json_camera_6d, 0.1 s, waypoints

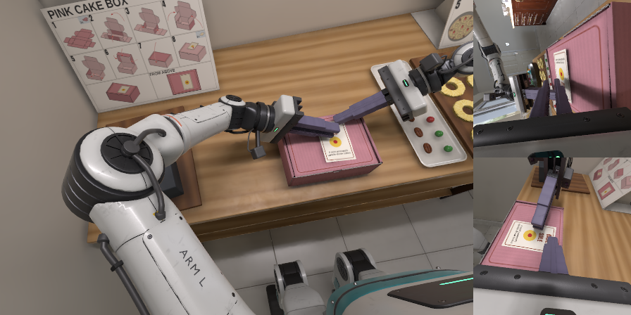R 268 -100 603, -75 37 55, -16 -90 40, 0. L 233 -68 573, 96 11 27, -29 41 86, 12. Base. Camera 627, -8 -40 -91
{"right": {"position": [0.268, -0.100, 0.603], "rotation": [-0.640, -0.213, -0.738, -0.156, -0.905, 0.397], "gripper": 0.000}, "left": {"position": [0.233, -0.068, 0.573], "rotation": [0.011, 0.906, -0.424, -0.292, 0.409, 0.865], "gripper": 0.012}, "base": [0.000, 0.000, 0.000]}

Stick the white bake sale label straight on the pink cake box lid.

{"right": {"position": [0.269, -0.096, 0.610], "rotation": [-0.650, -0.214, -0.729, -0.159, -0.900, 0.406], "gripper": 0.000}, "left": {"position": [0.232, -0.075, 0.587], "rotation": [0.014, 0.910, -0.415, -0.303, 0.400, 0.865], "gripper": 0.012}, "base": [0.000, 0.000, 0.000]}
